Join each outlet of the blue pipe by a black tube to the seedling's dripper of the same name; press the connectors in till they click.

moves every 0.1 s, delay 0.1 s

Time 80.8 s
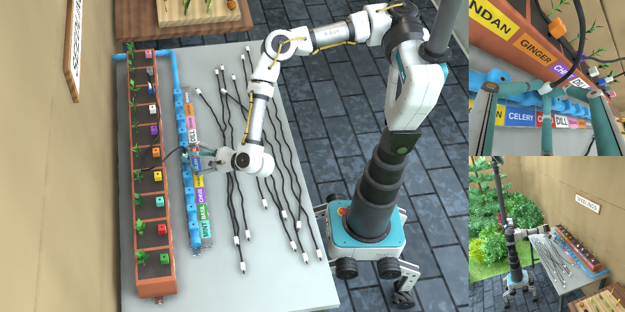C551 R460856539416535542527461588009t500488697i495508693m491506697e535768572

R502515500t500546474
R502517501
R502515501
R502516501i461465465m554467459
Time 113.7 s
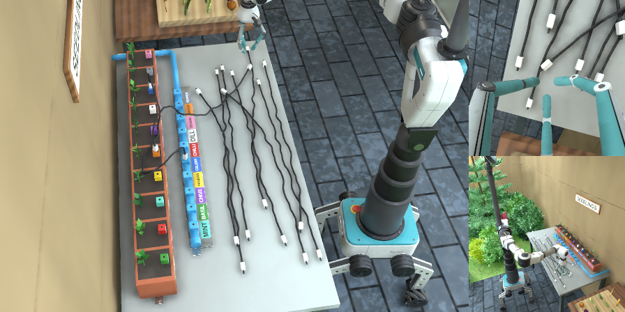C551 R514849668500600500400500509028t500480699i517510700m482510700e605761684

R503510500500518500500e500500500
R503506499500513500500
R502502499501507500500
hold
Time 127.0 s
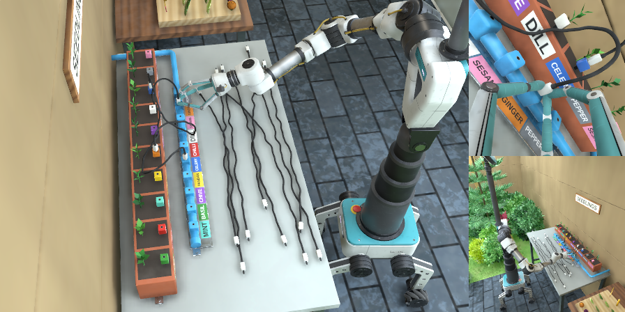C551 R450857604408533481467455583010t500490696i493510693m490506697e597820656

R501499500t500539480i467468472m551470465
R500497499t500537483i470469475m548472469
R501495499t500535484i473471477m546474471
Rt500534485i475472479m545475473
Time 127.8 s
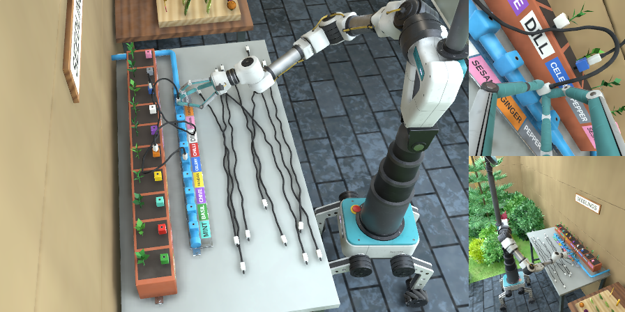C551 R450856604408535481466455583011t500488697i493508693m489505698e596817658

Rt500525490i482483487m533483484
Rt500509497i494493496m512494496
Rt500499500i501500500m500501500
Rt500499500i502500500m500501500
Rt500499499i502500500m500501499
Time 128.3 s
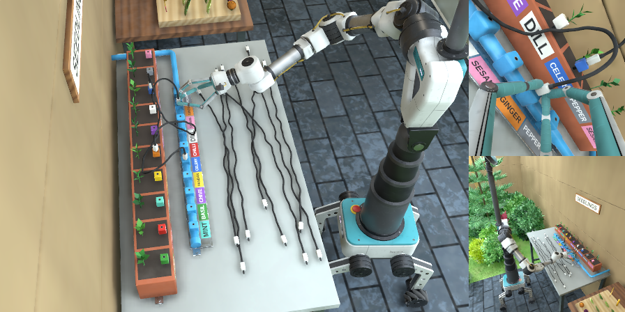C551 R450856604408535481466455583015t500486697i493510694m486506699e596817658

Rt500499499i503500500m500501499
Rt500494501i509502502m497503500
Rt500491502i520505505m495504501
Ri524506505
Rt500497501i523504504m497502500
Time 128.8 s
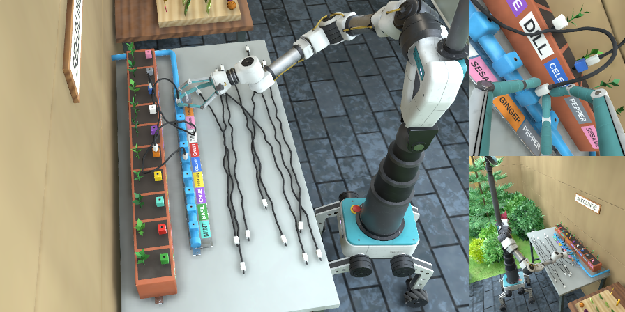C551 R450856604408534481466455583024t500479698i503514696m483509699e596817658

R501498499499500500500t500500501i522498503
R501498499493503499500i519495503m499501500
R501497499486505497500i514495502
R502497499481507496500i509496501
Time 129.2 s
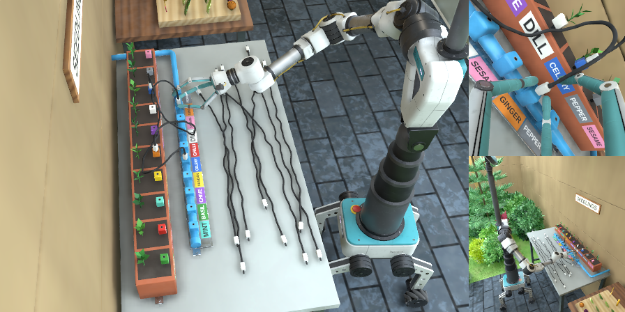C551 R450856604408534481467457584037t500477699i525514700m480511699e597817658

R502496500480508496500i504497500
R505496500486506497500i500498500
R508495501t500502500i497502499m502499500
R514492502t500503500i492501499m503498500
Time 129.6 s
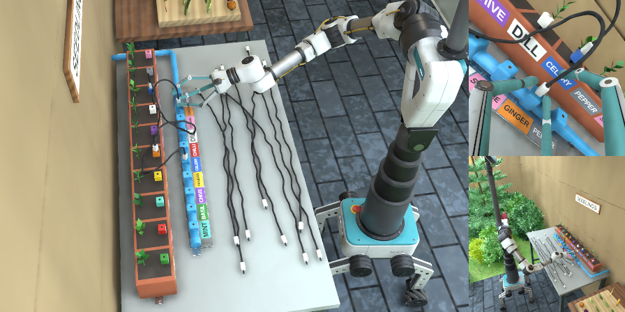C551 R450855604408535481473479594040t500477699i531510700m480511699e598820656

R519487503i492501499
R526480505501500499500
R532473505501500497500i495498499
R537466507501500495500i496498500
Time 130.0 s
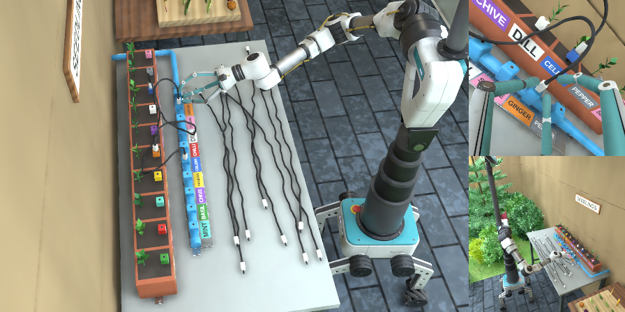C551 R456851606408535481473480594031t500480699i522513699m483510699e602818661

R538460506501500493500i496498500
R537452506502500491500t500507498i493496498m508496498
R535446505502500490500t500501500i499499500m500500501
R531440505503499489500t500498501e504443528
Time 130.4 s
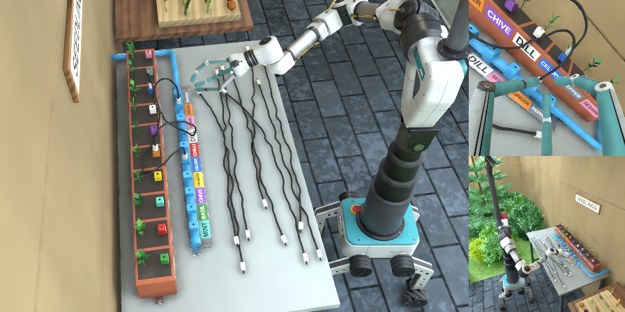C551 R469838608411542482472481594024t500482699i516509699m485508699e607805673

R527439505503498489500e503445523
R522445506505494489500m499501500
R519458508508490489500
R515475511511485490500
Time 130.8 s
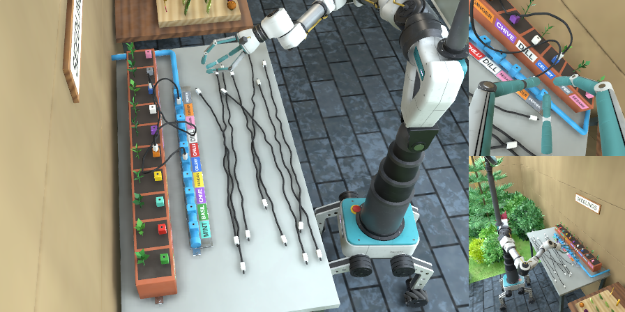C551 R478821611416552483469481593026t500480700i517510699m483509700e608786682

R512490513513480490500
R510503515514477490500
R509509516515475490500
R509512515516474490500
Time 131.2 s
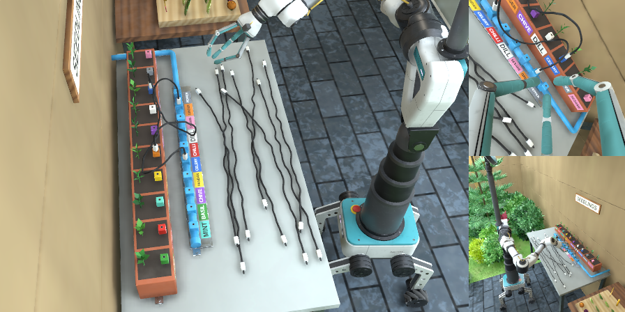C551 R484814615429566475446473580027t500480700i517510699m483510700e610775685

R508513515516473490500
R508513514516473490500
R508514513516473490500
R509514513516473490500
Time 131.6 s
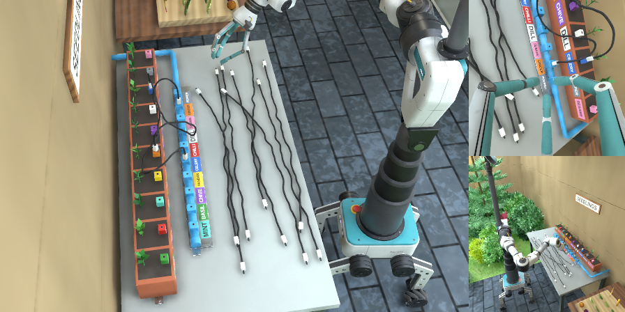C551 R488820621447579469421468553027t500480700i517510699m483510700e608772685

R509514513516474490500
R508514513516474491500
R508514513517474491500
R508515513517473491500e476496488
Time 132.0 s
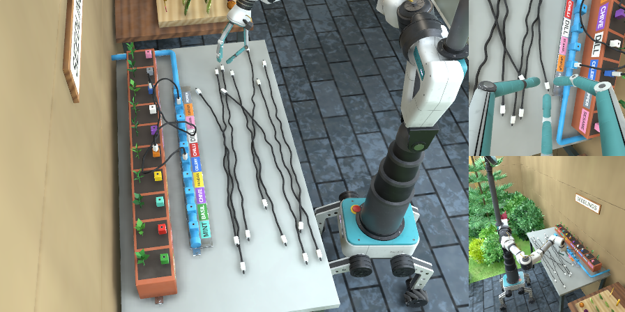C551 R492826626467590471406471519027t500480700i517510699m483510700e601772682

R508514512517474490500e474496486
R508515512516474490500
R507517512516475491500
R502523510515477492500
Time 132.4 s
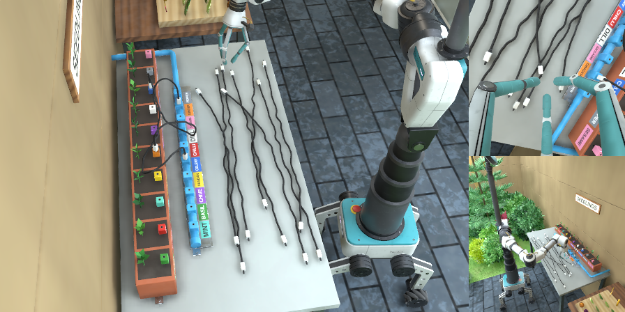C551 R495831631483597480403480487027t500480700i517510699m483510700e592771677

R495530506513479493500
R484536501510484494500
R474538498508489496500
R464534495505493498500
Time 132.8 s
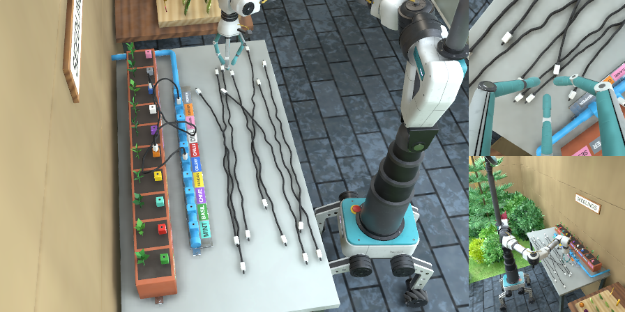C551 R494842636497600495410495456027t500480700i517510699m483510700e583773670

R457526493503496499500
R451516491502498500500
R449508491
R452503491
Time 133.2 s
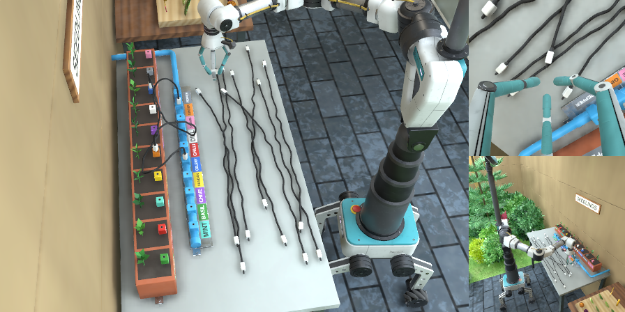C551 R480853634501600499414500450027t500480700i517510699m483510700e570777656

R458502493
R468501495
R480501497
R490499498
